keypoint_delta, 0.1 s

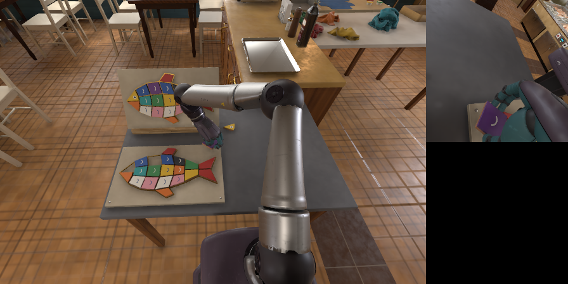R -6 638 503, -4 100 3, 82 5 -57, 44, tips 15 15 124, 24 75 126, 7 74 125, -10 42 56, -22 41 52. Base. Head -3 52. Camera 703, 0 79 62, 100 0 0

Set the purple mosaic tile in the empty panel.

R469500486500500473490499522t501514498i499493499m500493498r500500500l501499501 B500500500 E499500
